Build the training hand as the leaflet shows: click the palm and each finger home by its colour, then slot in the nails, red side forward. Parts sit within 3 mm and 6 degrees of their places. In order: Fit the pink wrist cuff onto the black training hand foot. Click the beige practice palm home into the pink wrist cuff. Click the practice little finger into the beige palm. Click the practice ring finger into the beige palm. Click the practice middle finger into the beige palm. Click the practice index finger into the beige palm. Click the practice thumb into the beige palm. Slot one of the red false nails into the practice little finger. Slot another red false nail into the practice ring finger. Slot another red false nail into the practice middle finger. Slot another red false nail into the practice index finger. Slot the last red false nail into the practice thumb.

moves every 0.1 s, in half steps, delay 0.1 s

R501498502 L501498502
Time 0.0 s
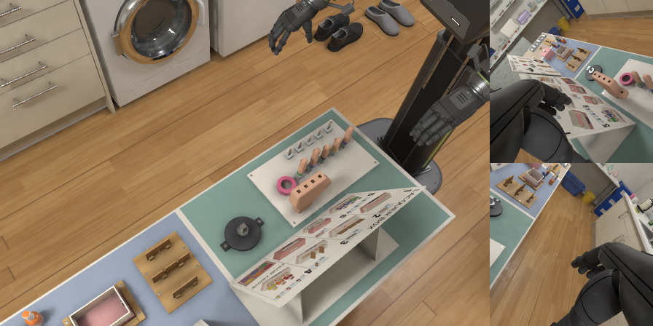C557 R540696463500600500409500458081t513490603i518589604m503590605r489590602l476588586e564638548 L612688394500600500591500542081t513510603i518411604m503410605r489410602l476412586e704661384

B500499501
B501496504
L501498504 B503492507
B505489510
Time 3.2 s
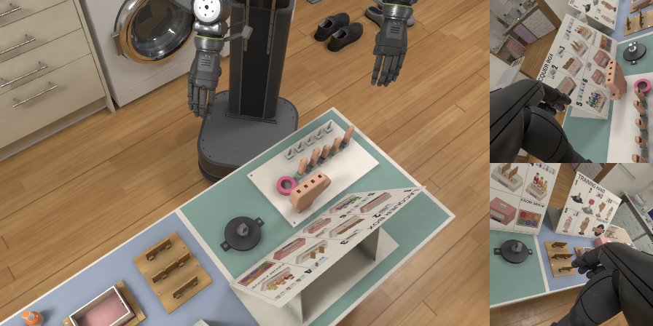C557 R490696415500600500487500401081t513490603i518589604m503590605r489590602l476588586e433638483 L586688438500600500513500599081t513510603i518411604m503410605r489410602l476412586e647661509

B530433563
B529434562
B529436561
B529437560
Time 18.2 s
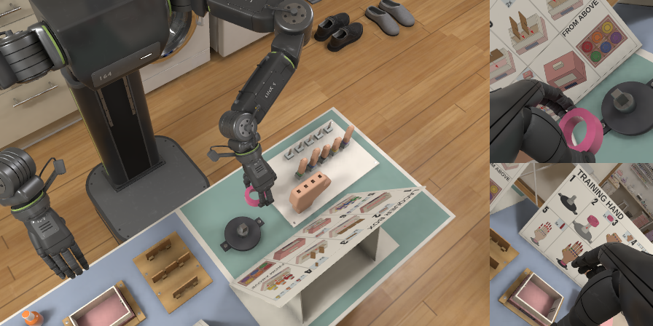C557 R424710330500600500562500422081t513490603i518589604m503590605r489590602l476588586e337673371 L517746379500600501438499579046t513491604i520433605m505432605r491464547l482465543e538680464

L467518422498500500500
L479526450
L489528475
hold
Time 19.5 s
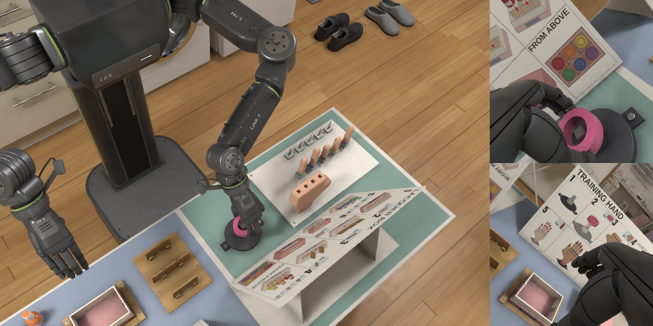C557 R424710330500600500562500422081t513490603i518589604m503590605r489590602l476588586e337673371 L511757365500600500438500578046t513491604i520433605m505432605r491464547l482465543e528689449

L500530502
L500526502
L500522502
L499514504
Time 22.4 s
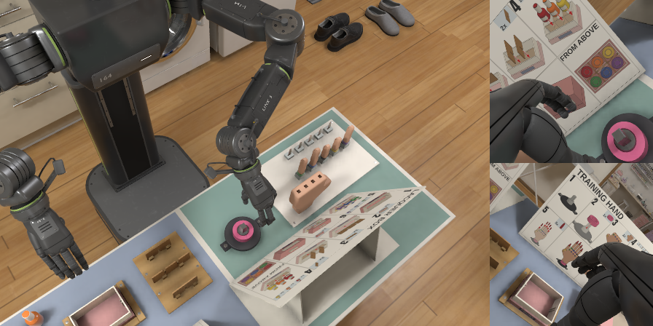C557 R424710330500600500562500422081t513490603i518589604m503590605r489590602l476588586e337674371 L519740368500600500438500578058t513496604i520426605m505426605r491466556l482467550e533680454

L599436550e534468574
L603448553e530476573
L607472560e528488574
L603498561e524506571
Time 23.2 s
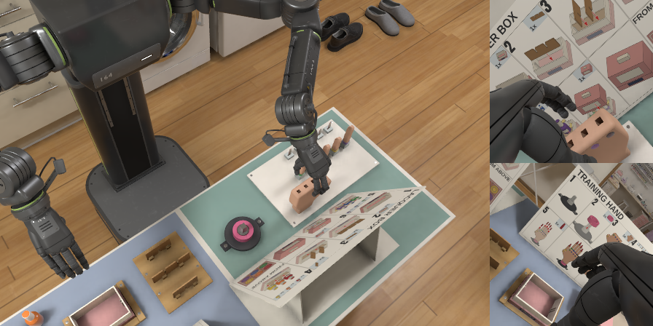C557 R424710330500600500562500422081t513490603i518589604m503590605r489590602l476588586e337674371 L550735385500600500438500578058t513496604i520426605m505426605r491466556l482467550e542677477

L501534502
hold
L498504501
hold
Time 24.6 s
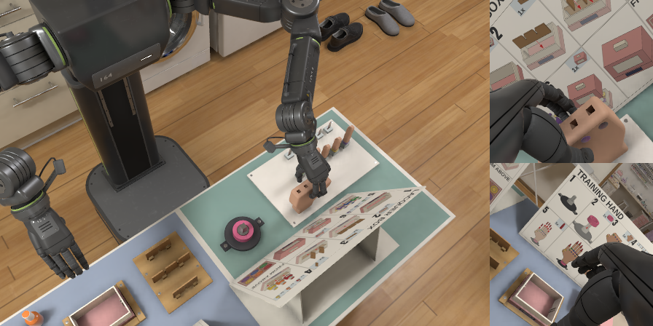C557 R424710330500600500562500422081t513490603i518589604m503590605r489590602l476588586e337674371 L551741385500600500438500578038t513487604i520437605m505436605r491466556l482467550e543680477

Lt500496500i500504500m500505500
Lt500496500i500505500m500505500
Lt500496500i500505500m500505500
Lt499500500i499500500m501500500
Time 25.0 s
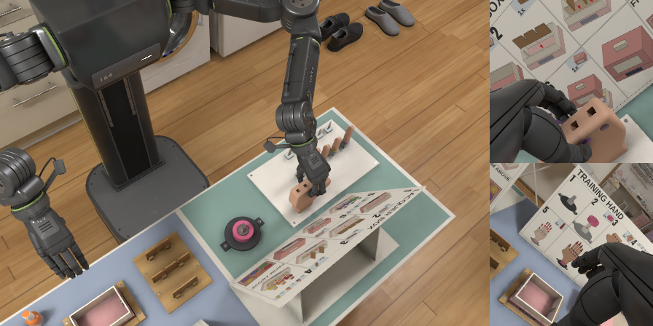C557 R424710330500600500562500422081t513490603i518589604m503590605r489590602l476588586e337674371 L551741385500600500438500578029t513483605i520442605m505442605r491466556l482467550e543680477

Lt500493499i499502499m500502499r500500499
Lt501485497i499505499m500505498r500500497l500500498
Lt502481495i499509498m500508497
L499496504l501500498
L499480504t501482495i499511497m500511496r500500498l501499498
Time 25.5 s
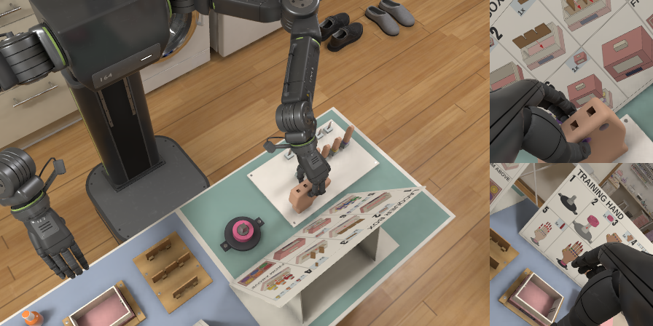C557 R424710330500600500562500422081t513490603i518589604m503590605r489590602l476588586e337674371 L551741385500600500438500578026t513480604i520442605m505442605r492466553l482467548e543680477

L498460501r500500498
L486434497r500500498l500500498
L470420489r500500498l500500498
L438428473503500497500e486462462
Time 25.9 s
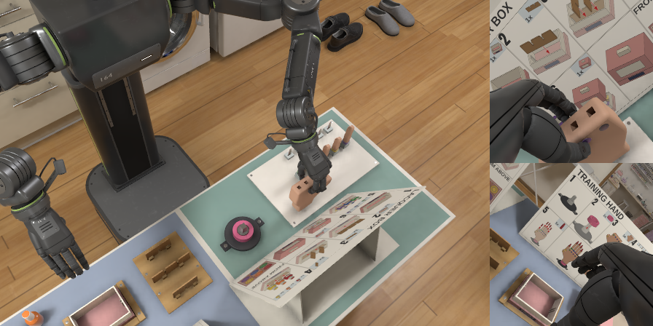C557 R424710330500600500562500422081t513490603i518589604m503590605r489590602l476588586e337674371 L550736385500600500438500578025t513480604i520443605m506443605r492466551l482467546e543678478

L409448458507500496500t502482495m499510497r500500498l500500498e476464435
L389468448510500494500e466470416
L384478444509500496500e458480406
L389486448507500496500r500499499l500499499e452470413
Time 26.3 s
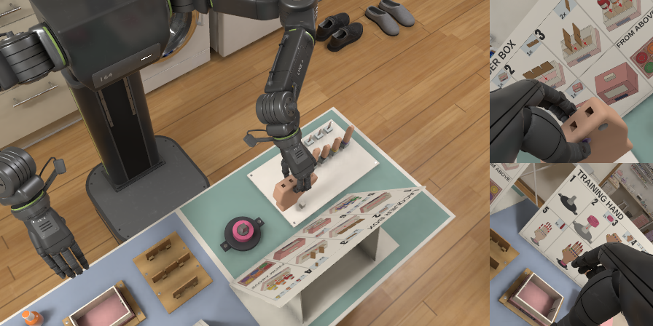C557 R424710330500600500562500422081t513490603i518589604m503590605r489590602l476588586e337673371 L537726378502600503438499578025t513481604i520443605m506443606r492466549l482467544e539672469

L398492452e448468416
L410498454e447470426
L421502459e447472434
L441510470r500499499l500499500e460486452
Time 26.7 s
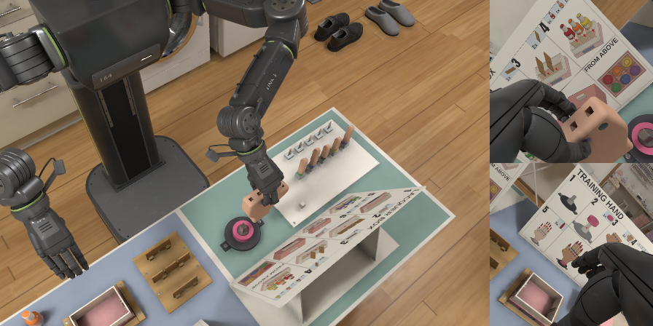C557 R424710330500600500562500422081t513490603i518589604m503590605r489590602l476588586e337674371 L518725369504600507438498578025t513481604i520443605m506443606r492465548l482466543e531667454

L465516482e473496467
L483516494
hold
hold
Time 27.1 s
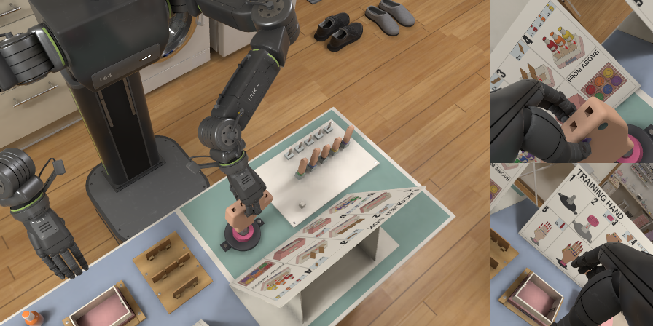C557 R424710330500600500562500422081t513490603i518589604m503590605r489590602l476588586e337673371 L510727364504600507438498578025t513481604i520443605m506443606r492465547l482465543e525665447

hold
hold
L500498500500502498500
L498500500499502496500
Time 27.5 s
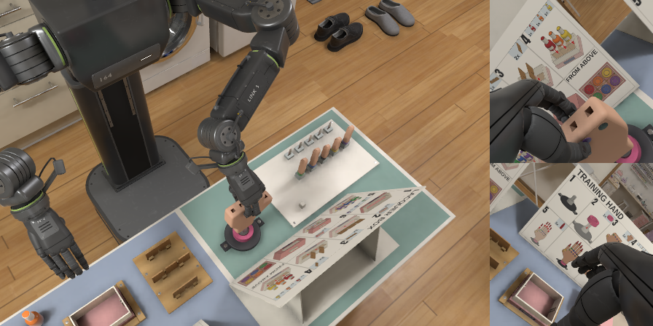C557 R424710330500600500562500422081t513490603i518589604m503590605r489590602l476588586e337673371 L510728364504600506438498578025t513481604i520443605m506443606r492465547l482465543e525665447

L498504500499502494500
L500508502
L501510502
L501512502
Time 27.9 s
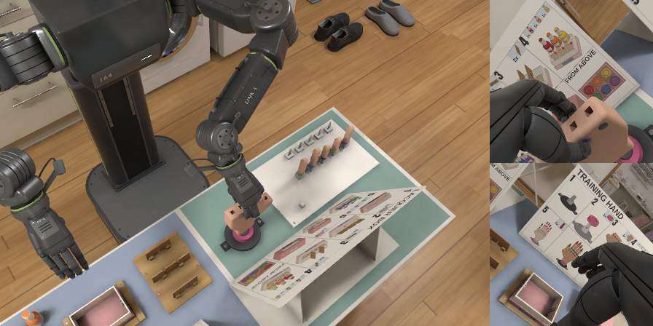C557 R424710330500600500562500422081t513490603i518589604m503590605r489590602l476588586e337673371 L510729363507600506439499579025t513481604i520443605m506443606r492465547l482465543e525665446

hold
L499502504
hold
L499498504
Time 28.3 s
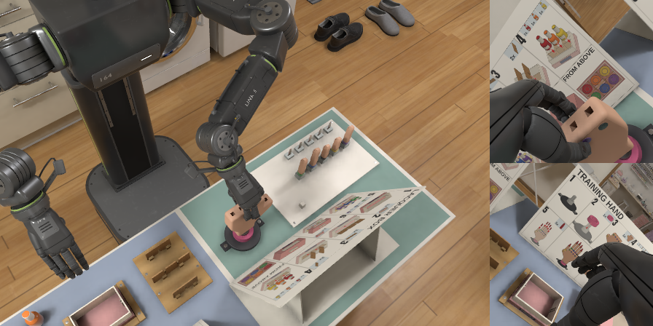C557 R424710330500600500562500422081t513490603i518589604m503590605r489590602l476588586e337673371 L510731363507600506439500579025t513481604i520443605m506443606r492465547l482465543e525666446

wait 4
L501498504
Li499509498m499510496r499499499
hold
hold
L501510502
L501522502
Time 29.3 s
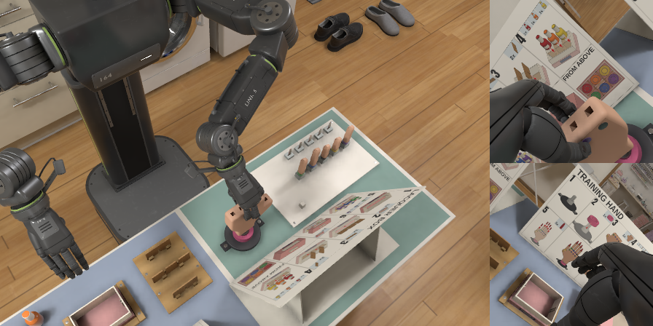C557 R424710330500600500562500422081t513490603i518589604m503590605r489590602l476588586e337673371 L510731363507600506439500579025t513481604i520443606m505443606r491464547l481465543e525666446

L501530504
L499530504
L499528504
L499532504
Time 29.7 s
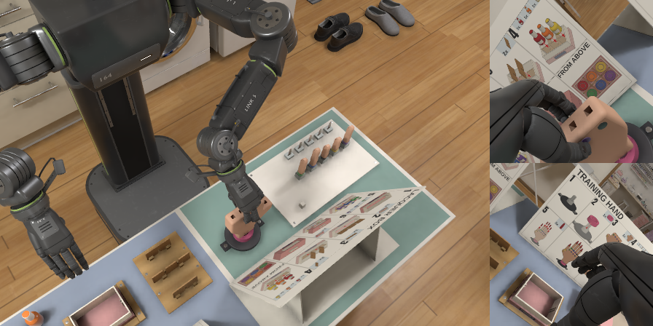C557 R424710330500600500562500422081t513490603i518589604m503590605r489590602l476588586e337673371 L510735363508600506439500579025t513481604i520443605m505443605r491464547l481465543e525669446

L501540504
L501542502
L501532504
L499522504
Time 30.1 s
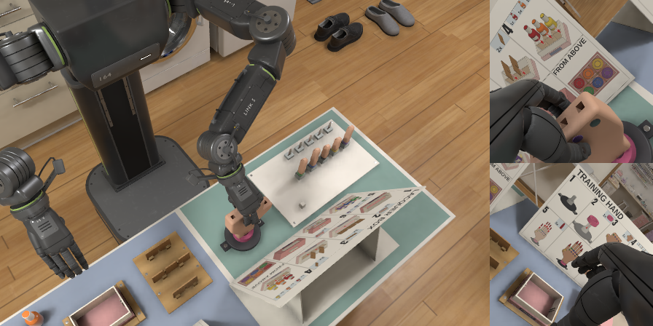C557 R424710330500600500562500422081t513490603i518589604m503590605r489590602l476588586e337673371 L510739363508600506439500579025t513481604i520444605m505444605r491464546l481465543e525671445

L501510504
L501498504e498492500
L501490504
L499484504
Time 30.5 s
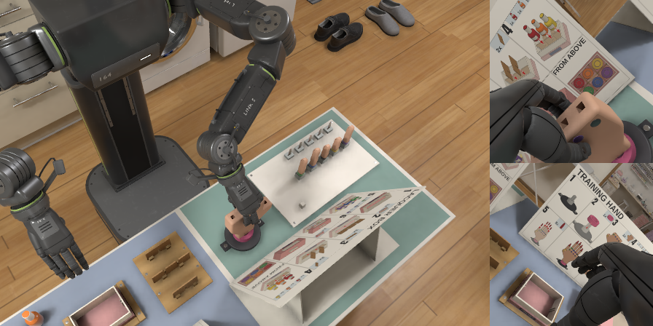C557 R424710330500600500562500422081t513490603i518589604m503590605r489590602l476588586e338673371 L510738363508600506439500579025t513481604i520444605m505444605r491464547l481465543e525671445

hold
L499486504
hold
hold
hold
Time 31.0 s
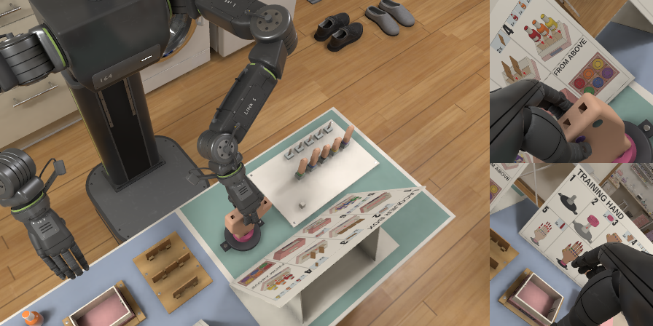C557 R424710330500600500562500422081t513490603i518589604m503590605r489590602l476588586e337674371 L510738363507600506439499579025t513481604i520443606m505444605r491464547l481465543e525670445

L499498504
L499506504
L499514504
L501522504
L501528504
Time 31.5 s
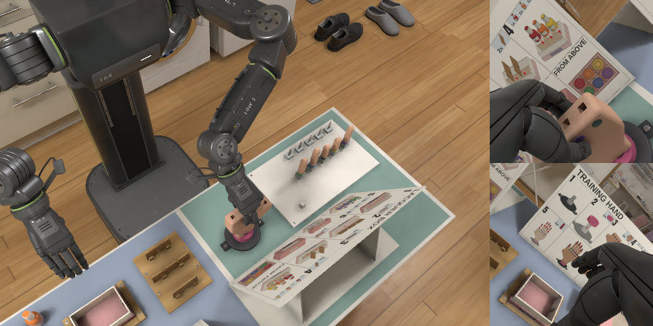C557 R424710330500600500562500422081t513490603i518589604m503590605r489590602l476588586e337674371 L510738363508600506439500579025t513481604i520443606m505444605r491464547l481465543e525670445

L501532504
L501532504
L501528504
L501514504
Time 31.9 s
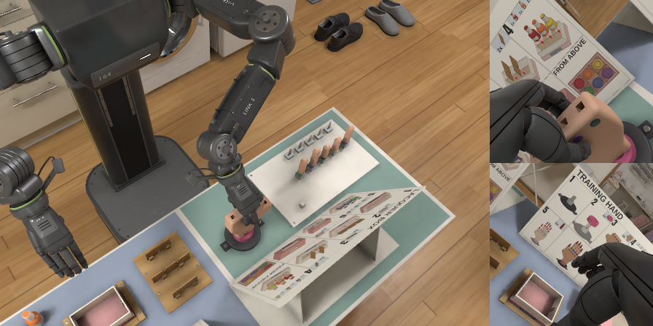C557 R424710331500600500562500422081t513490603i518589604m503590605r489590602l476588586e338673371 L510739363508600505439501579025t513481604i520444605m505444604r491464546l481465543e524671445

L501500504
L501490504
L501484506
L499484506
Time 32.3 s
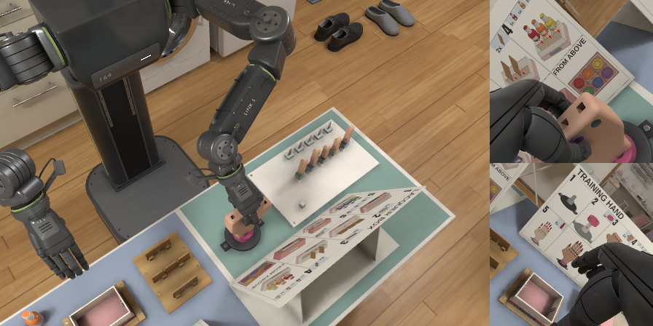C557 R424710330500600500562501422081t513490603i518589604m503590605r489590602l476588586e338673371 L510738363508600506439500579025t513482604i520444605m505444605r491464547l481465543e525671445

hold
hold
hold
hold
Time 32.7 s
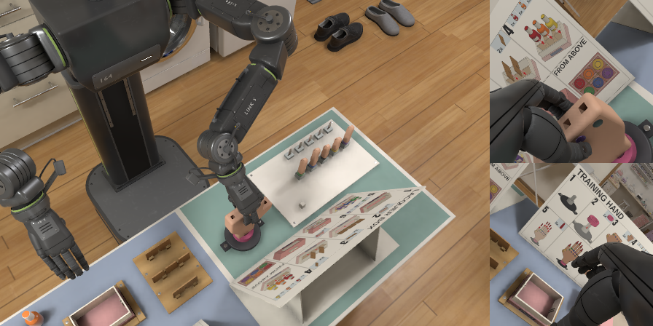C557 R424710330500600500562501422081t513490603i518589604m503590605r489590602l476588586e337674371 L510738363507600506439500579025t514481605i520443606m505443606r491464547l481465543e525671445

L499500504e495498495
L499510504
L499518504
L501526504
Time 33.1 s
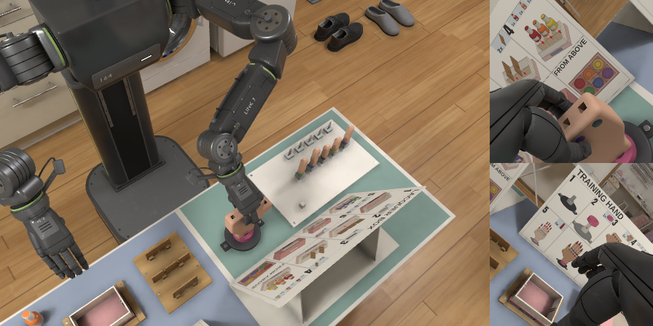C557 R424710330500600500562500422081t513490603i518589604m503590605r489590602l476588586e337674371 L510738363508600506439500579025t513481604i520443606m505444605r491464547l481465543e525670445

L501532504
L501538504
L501538504
L501534504
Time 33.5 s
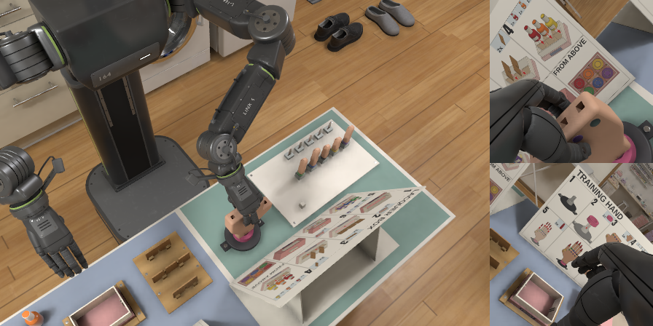C557 R424710331500600500562500422081t513490603i518589604m503590605r489590602l476588586e337673371 L510739363508600505439501579025t513481604i520444605m505444604r491464546l481465543e524671445

L501518504
L501500504
L501490504
L501484504
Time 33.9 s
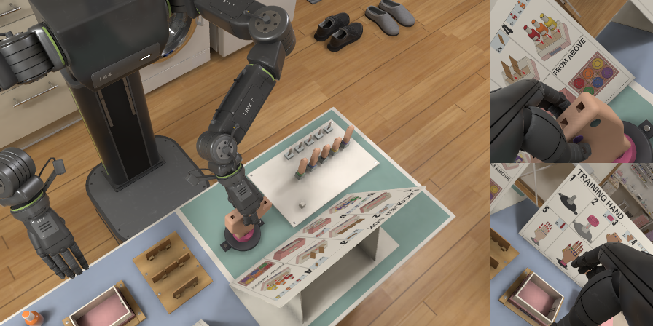C557 R424710330500600500562500422081t513490603i518589604m503590605r489590602l476588586e338673371 L510738363508599506439500579025t513482604i520444605m505444604r491464546l481465543e524671445

L499484506
hold
hold
hold
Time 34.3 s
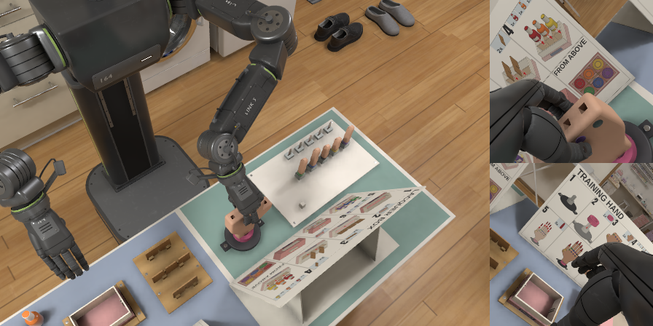C557 R424710330500600500562501422081t513490603i518589604m503590605r489590602l476588586e337674371 L510738363507600506439500579025t514481605i520444606m505444605r491464547l481465543e525671445

hold
L499500504e495496495
L499512504
L499522504
L499530504
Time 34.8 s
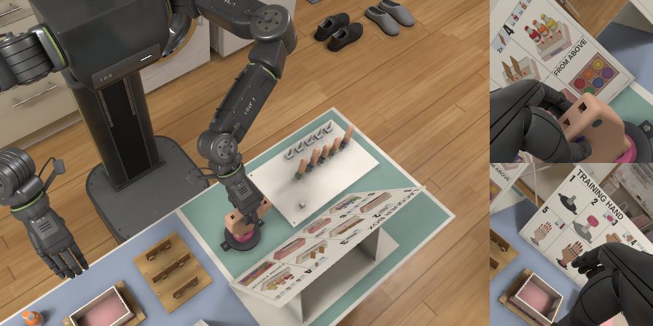C557 R424710330500600500562500422081t513490603i518589604m503590605r489590602l476588586e337673371 L510738363508600506439500579025t513481604i520444606m505444605r491464547l481465543e525670445

L501538504
L501544504
L501544504
L501540504
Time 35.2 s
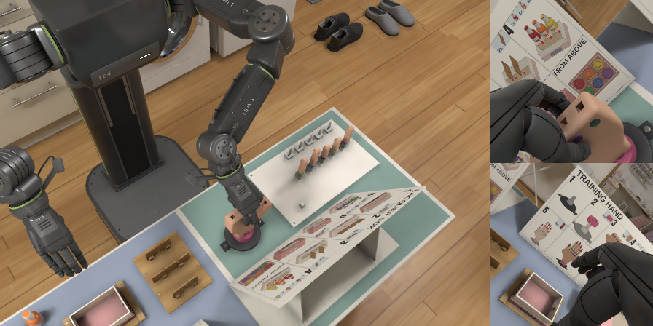C557 R423710331500600500562500422081t513490603i518589604m503590605r489590602l476588586e337673371 L510739363509599505439502579025t513482604i520444605m505444604r491464546l481465543e524671444

L501522504
L501500504
L501490504
L501484506
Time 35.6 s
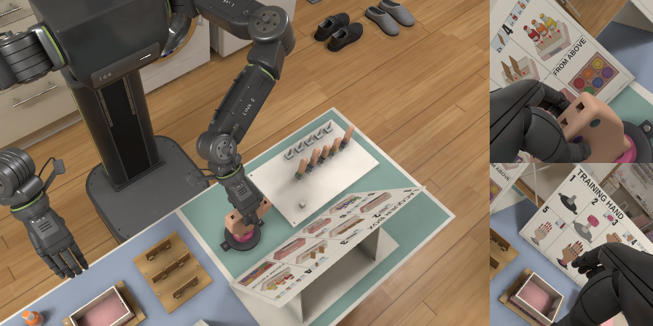C557 R424710330500600500562500422081t513490603i518589604m503590605r489590602l476588586e338673371 L510738363508599506439500579025t513482604i520444605m505444604r491464546l481465543e524671444

L499484506t501480495m500507498
L499486506
hold
hold
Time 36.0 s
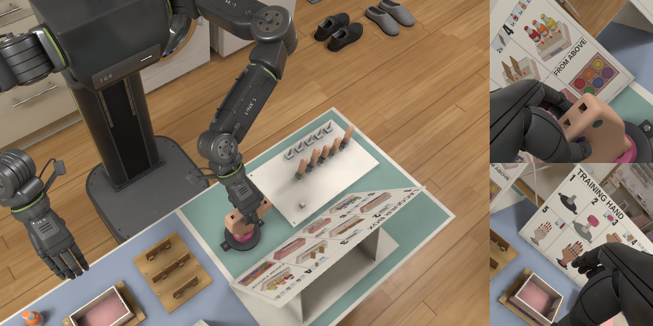C557 R424710330500600500562501422081t513490603i518589604m503590605r489590602l476588586e337674371 L510738363507600506439500579025t514481605i520444606m505444606r491464546l481465543e525670445

Li499510497m500509496
Lt500486497i499507498m500507497
Lt500495499i500502499m500502499
Lt500501500i500499500m500499500
Lt500501500i500498500m500498500
Lt500502500i500498500m500498500
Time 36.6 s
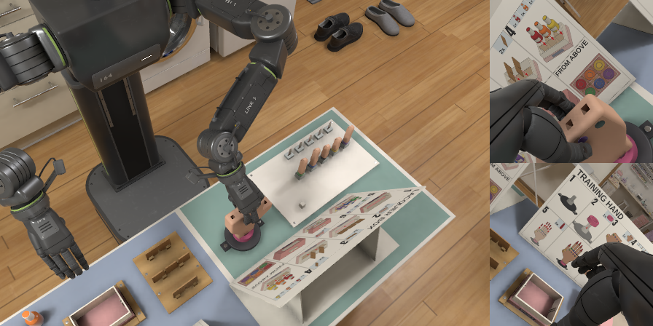C557 R424710330500600500562500422081t513490603i518589604m503590605r489590602l476588586e337673371 L510736363508600506439500579028t514483605i521442606m506442606r491464546l481465543e525670445

Lt500502500i500498500m500498500
Lt500505500i500494500m500494500r500501501l500500501
Lt500505500i499493500m500493500r501503503l500500502
Lt499503500r500501504l500501503
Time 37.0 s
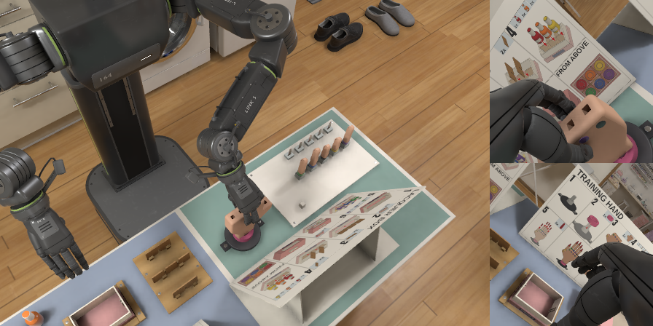C557 R424710330500600500562500422081t513490603i518589604m503590605r489590602l476588586e337673371 L510736363507600506439500579033t514485605i521439606m506439606r491464547l481465543e525670445

Lr500501503l501502505
Lr500500505
Ll500501502
L501496502r500500504l500500501
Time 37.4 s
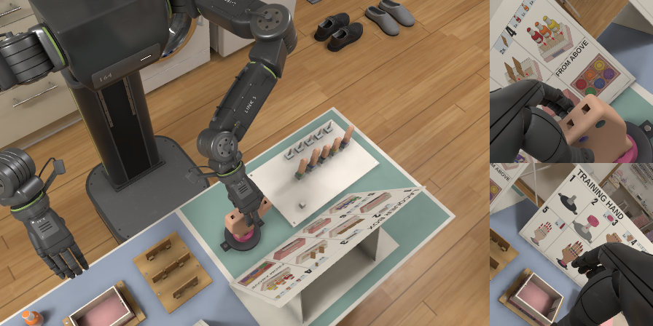C557 R424710330500600500562500422081t513490603i518589604m503590605r489590602l476588586e337673371 L510736364507600506439500579042t513488605i520434606m506434606r491466552l482467548e525670445

L501476504r500500502l500500501e498484501
L504454509e500470508
L509436516
L519434525l501500501
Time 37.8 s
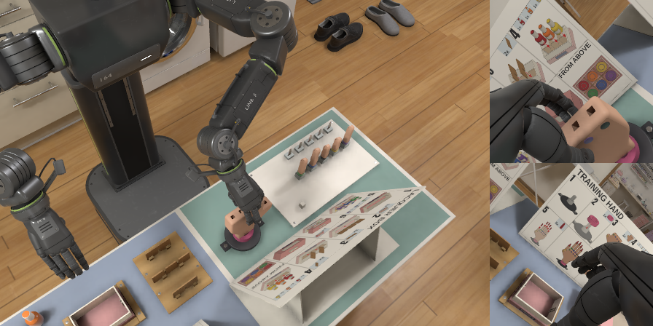C557 R424710330500600500562500422081t513490603i518589604m503590605r489590602l476588586e337674371 L511733364507600506439500579042t513488605i520434606m506434606r492466555l482467549e525667446

L538452542500500502500
L556476558
L575496577497498503500e553500582
L584508587497498503500e554500597
